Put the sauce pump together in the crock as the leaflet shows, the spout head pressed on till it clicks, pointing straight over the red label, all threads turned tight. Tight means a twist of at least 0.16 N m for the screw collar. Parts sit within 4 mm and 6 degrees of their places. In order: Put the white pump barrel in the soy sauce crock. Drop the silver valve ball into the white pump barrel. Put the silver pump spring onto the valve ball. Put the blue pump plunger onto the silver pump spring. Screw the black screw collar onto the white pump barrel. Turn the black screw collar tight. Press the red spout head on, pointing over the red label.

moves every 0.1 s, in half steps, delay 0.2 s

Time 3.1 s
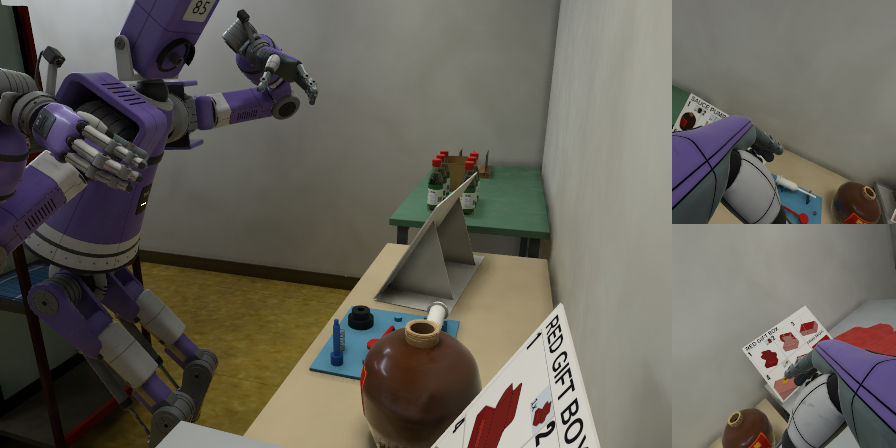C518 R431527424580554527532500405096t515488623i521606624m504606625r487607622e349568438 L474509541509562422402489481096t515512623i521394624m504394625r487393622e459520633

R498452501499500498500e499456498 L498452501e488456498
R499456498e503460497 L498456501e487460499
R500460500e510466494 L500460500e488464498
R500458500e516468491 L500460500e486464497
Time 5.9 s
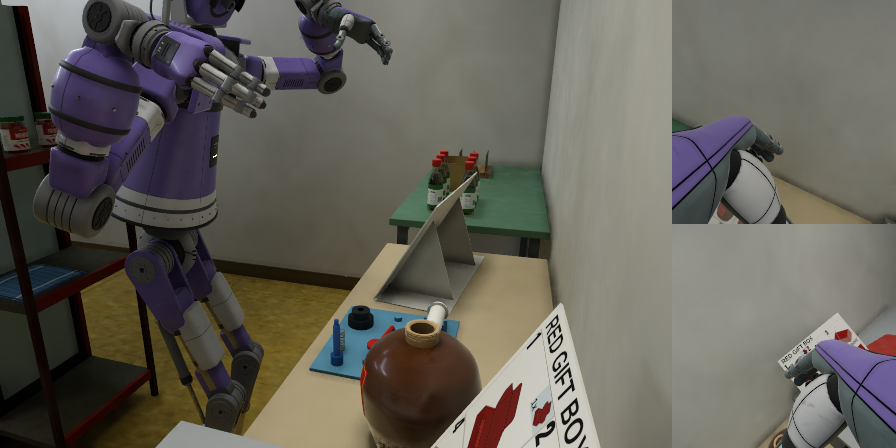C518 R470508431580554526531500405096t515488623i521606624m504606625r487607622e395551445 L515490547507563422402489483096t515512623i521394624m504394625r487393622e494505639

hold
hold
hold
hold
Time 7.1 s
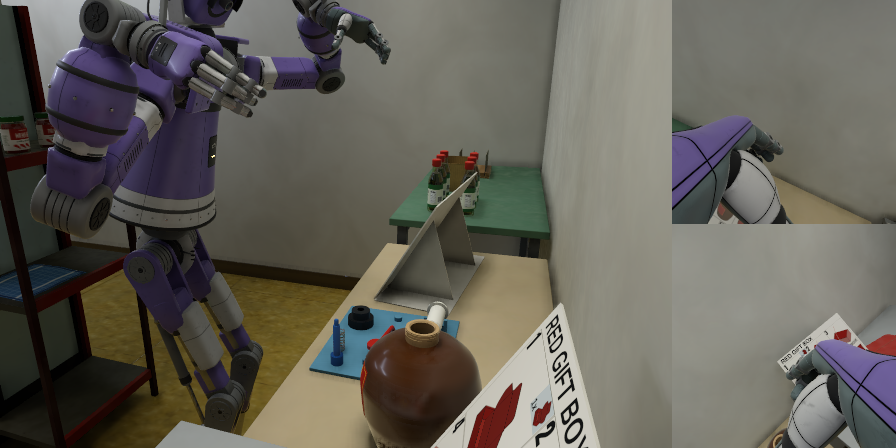C518 R471508431580554526531500405078t515488623i517605624m505557606r488563613e395551445 L515490548507563422402489482096t515512623i521394624m504394625r487393622e494505639

Rr501496478
Rm500499495r500499493
Rr500500496
Rr500501497
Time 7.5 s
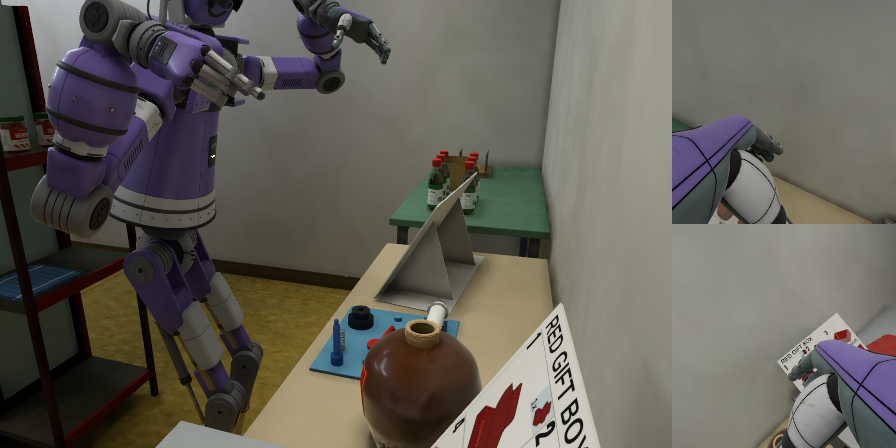C518 R471508431580554526531500405072t515488623i515605624m506543578r490539569e395551445 L515490548507563422402489482096t515512623i521394624m504394625r487393622e494505639

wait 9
R502502499
R506506500501498502500
R513514499e510506502
R521520498503496503500e519512503
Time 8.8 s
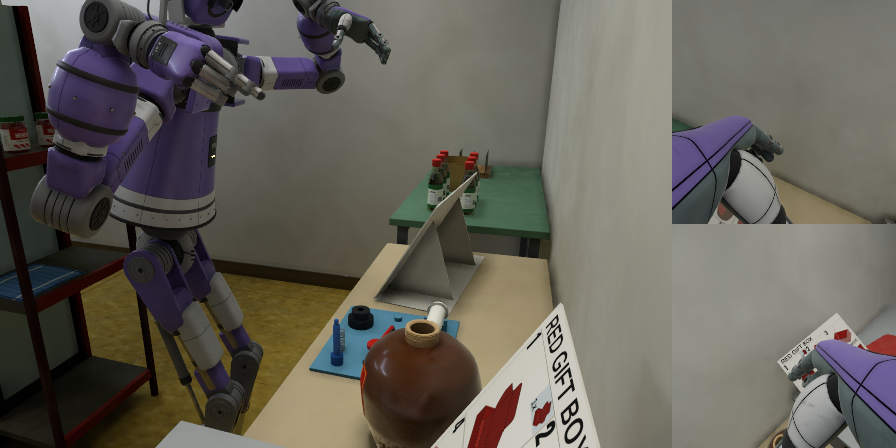C518 R471508431580554526531500405072t515488623i515605624m506544575r490540566e395551445 L515490548507563422402489482096t515512623i521394624m504394625r487393622e494505639

R527528497504494505500e523514503
R534534499505492507500e526514504
R540540503504490509500e531518507
R549544508504488509500e538518508
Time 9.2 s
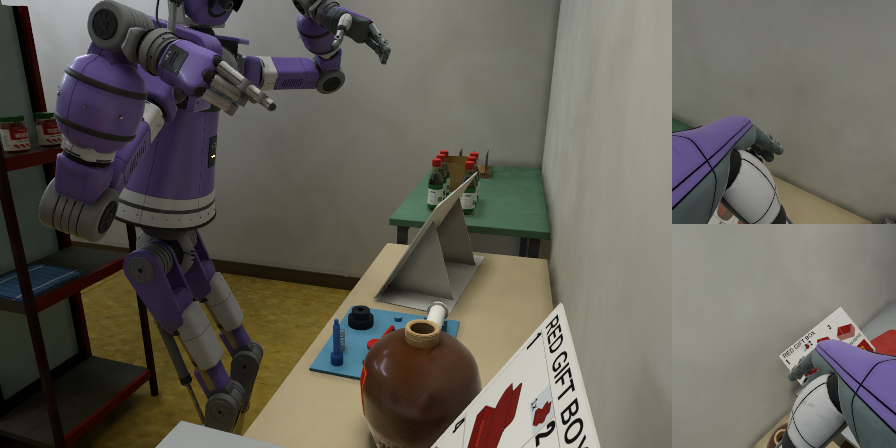C518 R476513431577556531535504406072t515488623i515605624m506544575r490540566e399554446 L515490548507563422402489482096t515512623i521394624m504394625r487393622e494505639

R557552513505486511500e541522511
R564558519503484512500e546522511
R573560528501480513500e553522513
R576562537499478513500e557520513
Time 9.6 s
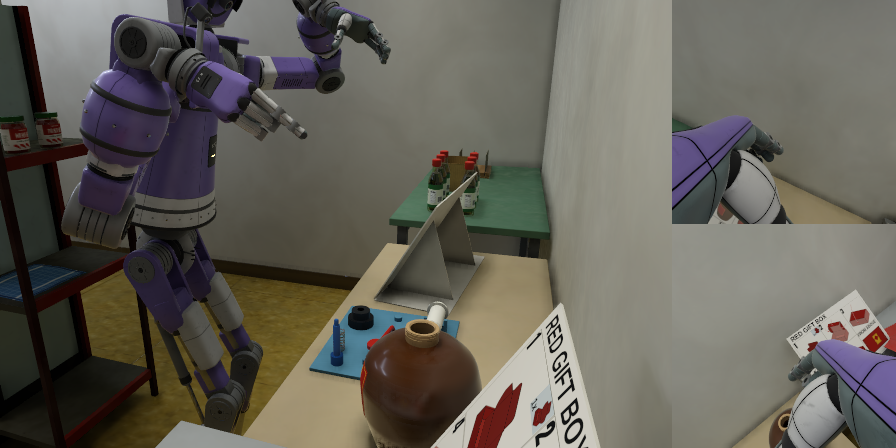C518 R486522434570560539543509410072t515488623i515605624m506544575r490540566e407558448 L515490548507563422402489482096t515512623i521394624m504394625r487393622e493505639

R581562548498476516500e561518516
R583562558494474516500e563516517
R586560570489470515500e567514520
R586560581487468516500e569512521
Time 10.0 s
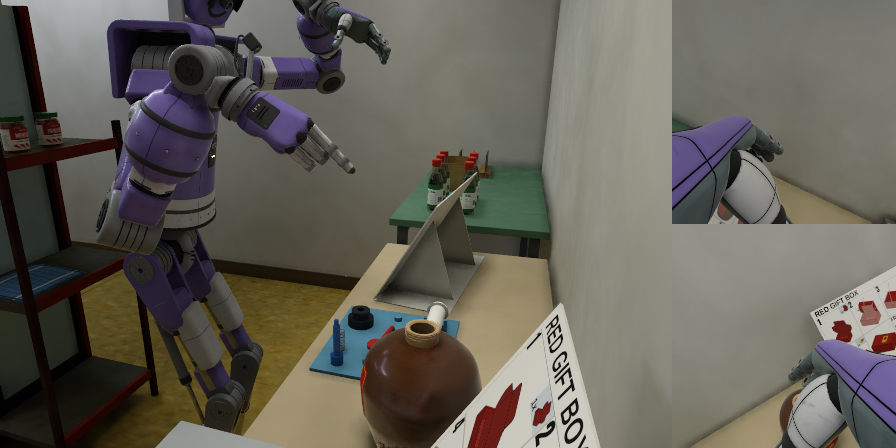C518 R502536443555567549556514418072t515488623i515605624m506544575r490540566e420562451 L515490548507563422402489482096t515512623i521394624m504394625r487393622e493505639

R583554589485466515500e570506523
R578552598480464515500e571504524
R570544601477464512500e568500523
R565540603474464511500e568496523
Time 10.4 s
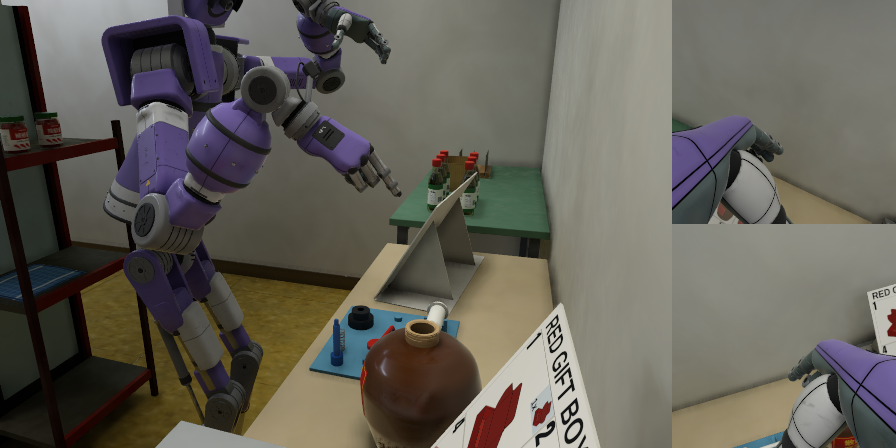C518 R518548460535578553572514432072t515488623i515605624m506544575r490540566e434563455 L515490548507563422402489482096t515512623i521394624m504394625r487393622e494505639

R558536603470464511500e567492526
R550532598469464509500
R542530595468464507500
R536528587466466506500
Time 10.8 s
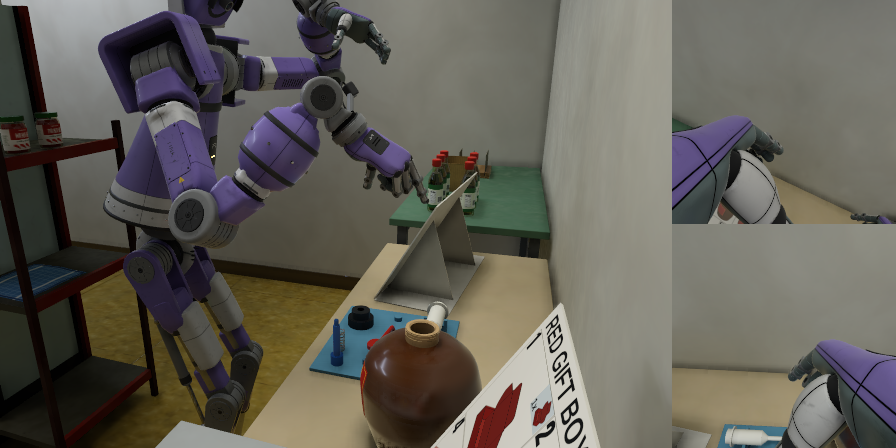C518 R530557481515589542587509451072t515488623i515605624m506544575r490540566e448562460 L515490548507563422402489482096t515512623i521394624m504394625r487393622e494505639

R528522577467470503500
R525518570466472501500
R520516563468474501500e540482518
R515512552470476500500e535482511
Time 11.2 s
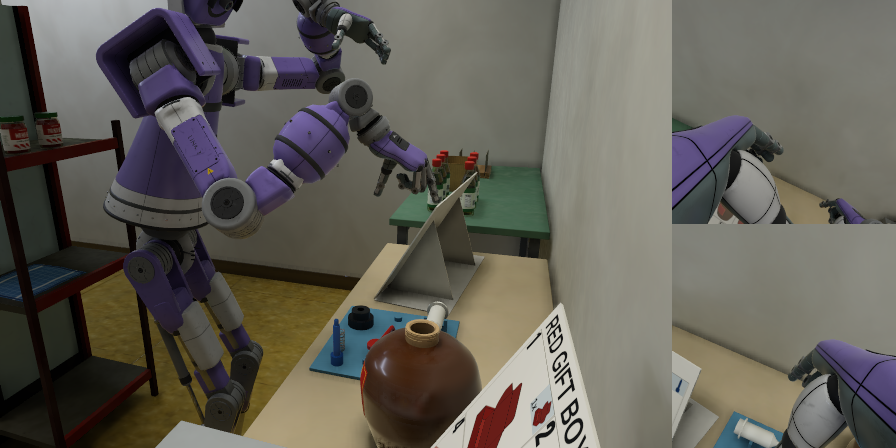C518 R537562497503598522596503471072t515488623i515605624m506544575r490540566e459558465 L515490548507563422402489482096t515512623i521394624m504394625r487393622e494505639

R511512543474480500500e529484512
R511510537478482499500e524488511
R509506527482486499500e519488509
R506506519485490500500e514492507
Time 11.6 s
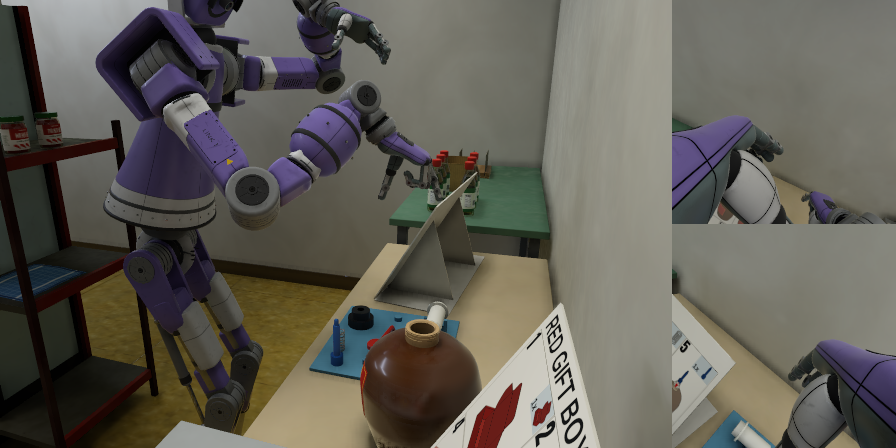C518 R540565507501600501599499486072t515488623i515605624m506544575r490540566e465555468 L515490548507563422402489482096t515512623i521394624m504394625r487393622e494505639

R503502512490494498500e510492504
R501502508496496500500
hold
R500500500500500500500
